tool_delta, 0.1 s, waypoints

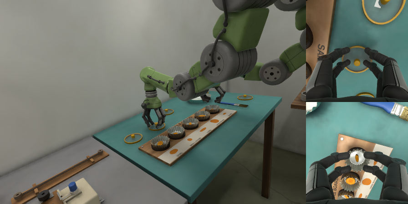R 291 347 947, 3 100 5, 86 0 -52, 29, tips 18 -22 130, 18 22 130, -18 22 130, -18 -22 130. L -51 386 838, -5 100 -7, -86 0 51, 34, tips 19 26 147, 18 -25 147, -18 -25 147, -18 25 146. Base. Camera 413, -5 30 95, 99 15 0

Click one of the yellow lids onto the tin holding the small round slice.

R500500500500500500501t500500500i500500500m500500500r500500500 L500500500501500501475t500487500i500513500m500513500r500487500 B501500500
